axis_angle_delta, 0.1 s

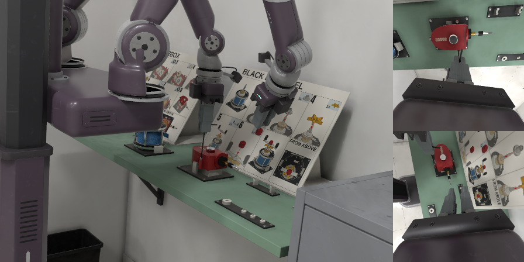R 406 -210 190, 21 57 -79, 97 -6 22, 16. L 354 -53 140, 0 0 -100, -24 -97 0, 2. Base. Camera -615 -1272 511, 59 77 -24, 80 -59 8

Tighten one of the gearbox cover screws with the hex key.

right position: 0.0 0.0 0.0
left position: -0.1 0.0 0.1; rotation: 0.13 0.00 0.99 4.5; gripper: 0.0
base: 0.0 0.0 0.0
